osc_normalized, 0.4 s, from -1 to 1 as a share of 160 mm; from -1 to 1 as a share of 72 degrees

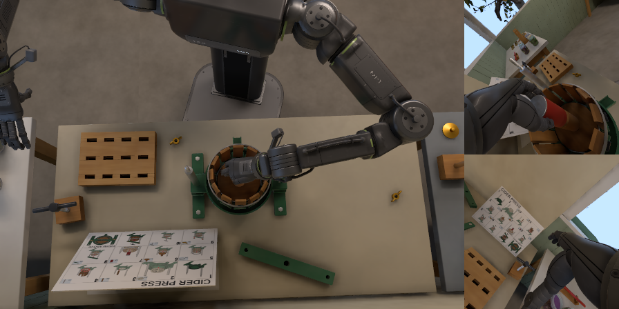R 433 -399 1140, 10 4 -99, 94 34 10, 81, tips 13 -31 89, 18 110 90, 3 111 91, -10 111 88, -26 106 69. L 408 117 1000, -2 2 -100, -27 96 3, 37, tips 12 -18 106, 20 -67 105, 2 -68 104, -9 -34 55, -18 -33 50. Base. Camera 591 137 2048, -20 -5 -98, -23 97 0

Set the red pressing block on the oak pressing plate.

[0.000, 0.000, 0.000, 0.000, 0.000, 0.000, -1.00, 0.000, 0.000, 0.000, 0.000, 0.000, 0.000, 0.000, 0.000, 0.000, 0.000, 0.000, 0.000, 0.000, 0.000, 0.000, 0.000, -0.001, -0.063, 0.000, 0.000, 0.000, 0.44, 0.000, 0.000, 0.000, 0.000, 0.000, 0.000, 0.000, 0.000, 0.000, 0.000, 0.000, 0.000, 0.000, 0.000, 0.000, 0.000, 0.000, 0.000]
